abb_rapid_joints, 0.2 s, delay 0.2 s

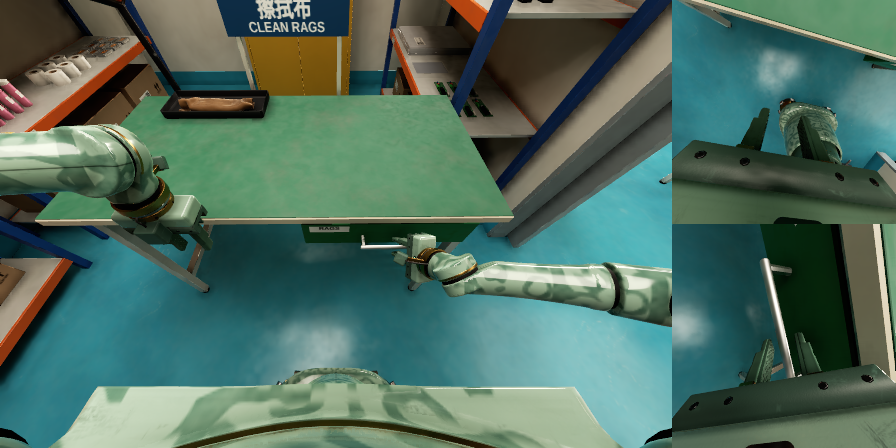R joints 61 54 -99 116 8 -50 21, 477 -172 703, 66 33 -68, 72 1 70, 30. L joints 125 65 -124 131 114 -88 90, 394 281 872, 0 0 -100, 2 -100 0, 41. Torso joints 240. Base. Head 0 56. Camera 180 0 1262, 56 0 -83, 0 -100 0
T_ROB_R: MoveAbsJ [61.1,54.3,-98.6,116.3,7.8,-50.2,20.8], vmax, fine, tool0;
T_ROB_R: g_MoveTo 30.5;
T_ROB_L: MoveAbsJ [125.2,65.0,-124.5,131.2,113.7,-87.7,90.2], vmax, fine, tool0;
T_ROB_L: g_MoveTo 40.6;
Set_torso [240.3];
Set_base [0.0,0.0,0.0];
Set_head [0.0,56.1];

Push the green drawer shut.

T_ROB_R: MoveAbsJ [59.8,59.8,-97.7,124.5,7.3,-54.0,22.1], vmax, fine, tool0;
T_ROB_R: g_MoveTo 39.5;
Set_base [0.1,0.0,0.0];
